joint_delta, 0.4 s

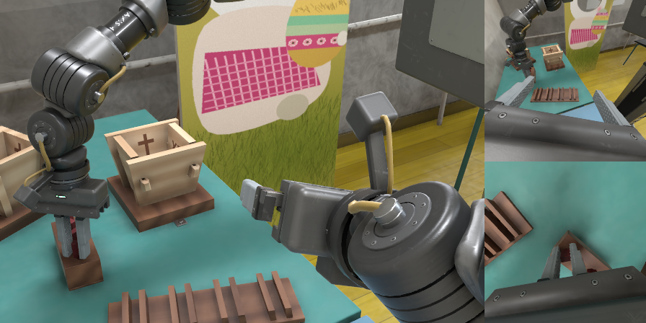R joints 86 17 -125 50 -51 20 -101, 668 -263 71, 6 9 -99, 81 -59 0, 18. L joints 64 47 -55 104 -59 36 -142, 480 129 340, -19 -91 -38, -92 30 -25, 110. Torso joints 779. Base. Camera 719 486 617, -37 -79 -48, -90 43 0

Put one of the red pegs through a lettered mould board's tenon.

R528515509538481494508482 L500501501502500500501500 B500500500
